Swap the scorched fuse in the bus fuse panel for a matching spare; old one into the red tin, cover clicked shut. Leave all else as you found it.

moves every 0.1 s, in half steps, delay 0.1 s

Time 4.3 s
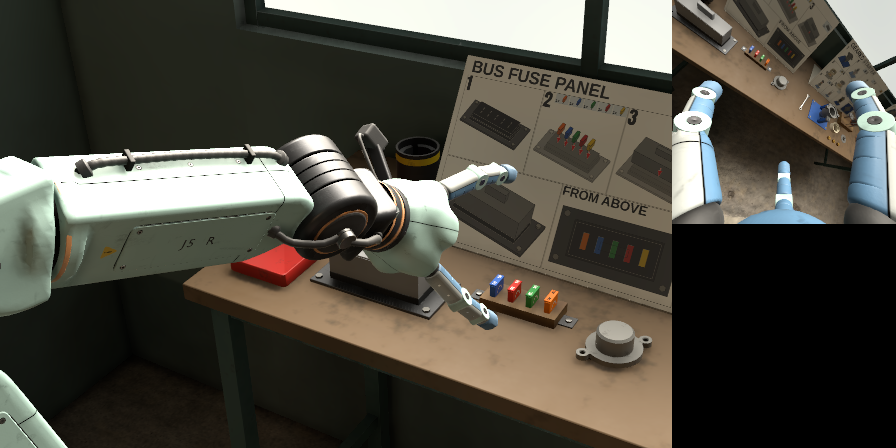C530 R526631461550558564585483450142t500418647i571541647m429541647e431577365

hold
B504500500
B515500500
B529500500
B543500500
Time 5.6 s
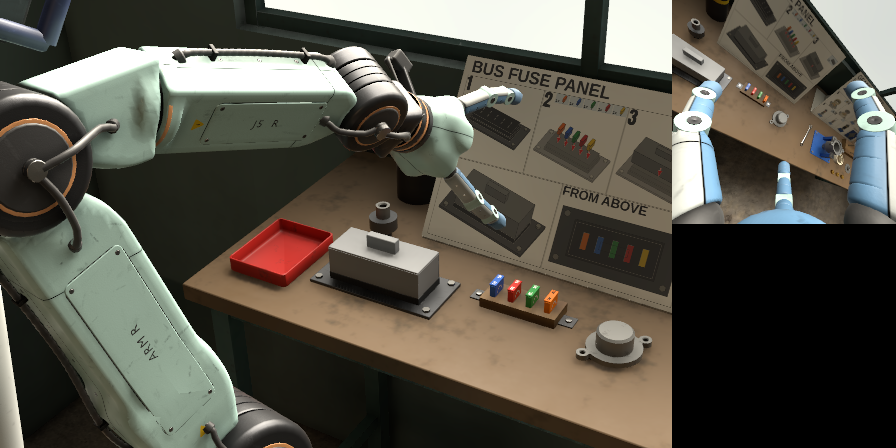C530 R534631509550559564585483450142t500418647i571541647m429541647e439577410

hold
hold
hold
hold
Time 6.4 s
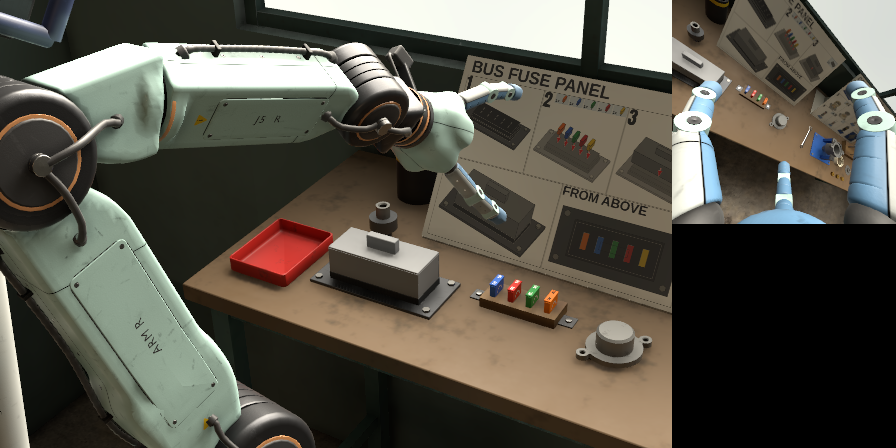C530 R534631510550559564585483450142t500418647i571541647m429541647e440577413

R491522528497502520500i490494500m510494500
R489524532497502525500t500510499i491495499m509495499
R491518522498500518500t500507499i491495499m509495499
Rt500506500i490495500m510495500
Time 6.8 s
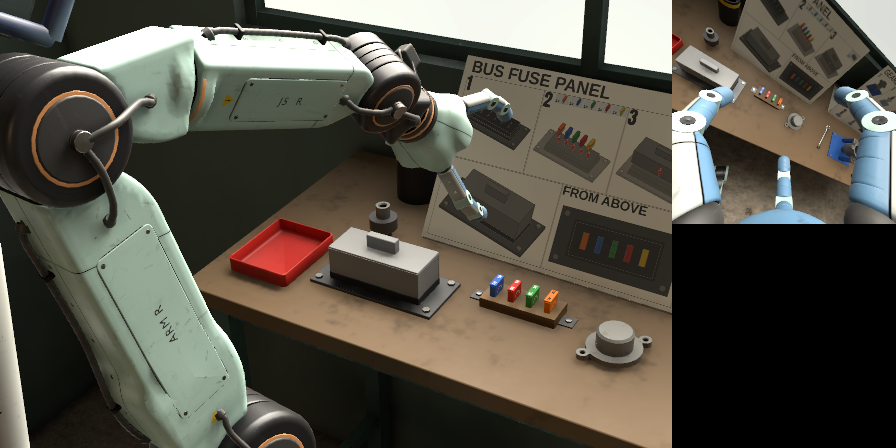C530 R532635516541567562586495449120t500432646i559534647m441534647e446575417

Rt500505500i489494500m511494500
Rt500506500i489494500m511494500
Rt500507500i490494500m510494500
Rt500508500i490494500m510494500
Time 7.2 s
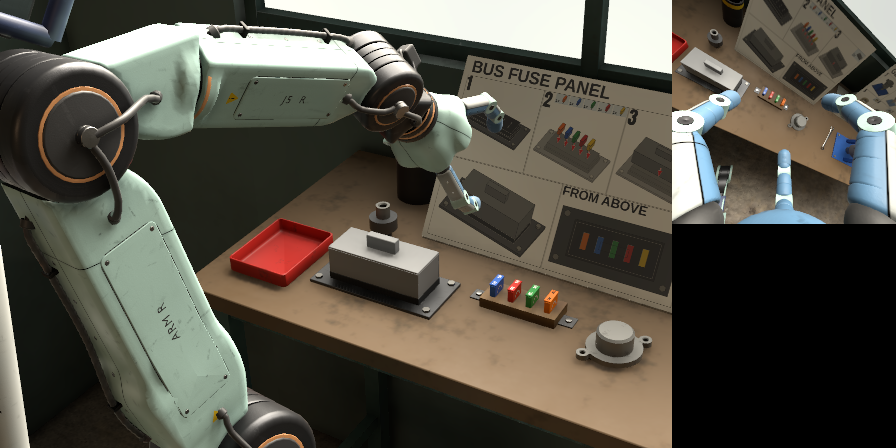C530 R532636516540567563586496449095t500439646i546527647m454527646e447574418

Rt500509500i490494500m510494500
Rt500509500i490494500m510494500
Rt500509500i490494500m510494500
Rt500512500i490494500m510494500
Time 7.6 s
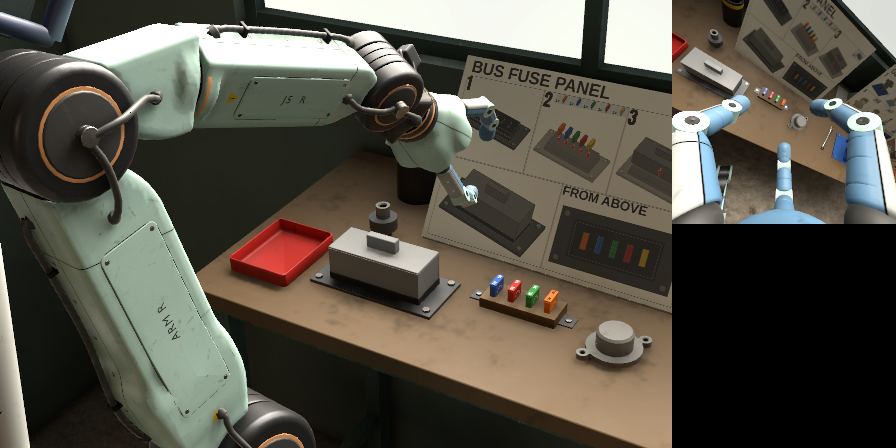C530 R532636516540567563586496449070t500450646i534520647m466520647e447574418

Rt500512500i491495500m509495500
Rt500512500i496497500m504497500
Rt500512500i497498500m503498500
Rt500502500i496498499m504498499
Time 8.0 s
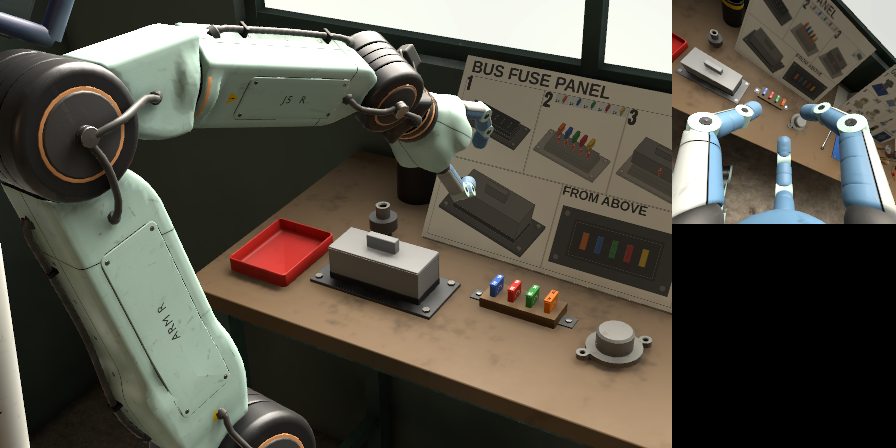C530 R532636516540567563586496449047t500465647i526515647m474515647e447574418

Rt500509497i484491494m516491494
Rt500502499i498499499m502499499
Rt500500501i503502501m497502501
Rt500499502
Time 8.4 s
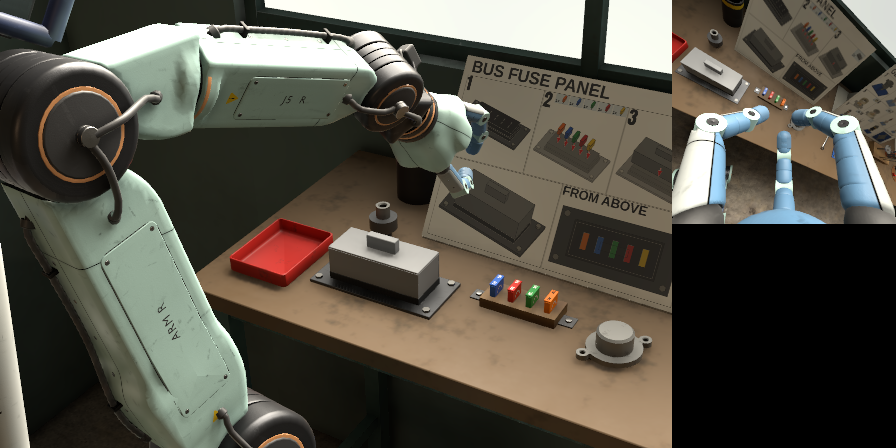C530 R532636516540567563586496449030t500472645i518510644m482510644e447574418

Rt500502501
Ri502501501m498501501
hold
hold
Rt500502500i498499500m502499500
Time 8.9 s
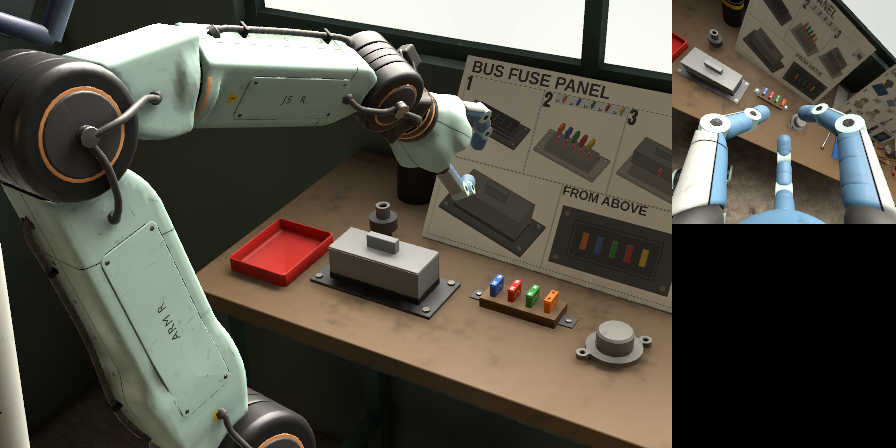C530 R532636516540567563586496449039t500473647i524514647m476514647e447574418

Rt500505500i496497500m504497500
Rt500505500i496497500m504497500
Rt500505500i496497500m504497500
Rt500505500i495498500m505498500
Rt500505500i495498500m505498500
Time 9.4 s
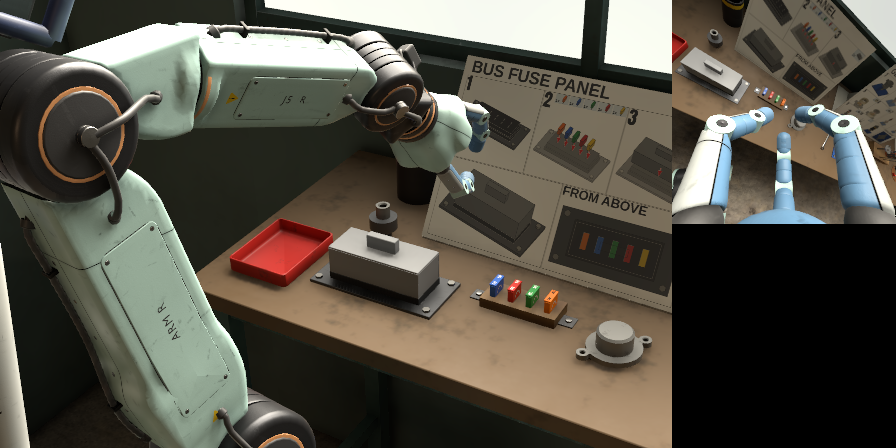C530 R532636516540567563586496449029t500478647i520511647m480511647e447574418

Rt500505500i495498500m505498500
Rt500505500i495497500m505497500
Rt500505500i495497500m505497500
Rt500505500i495497500m505497500
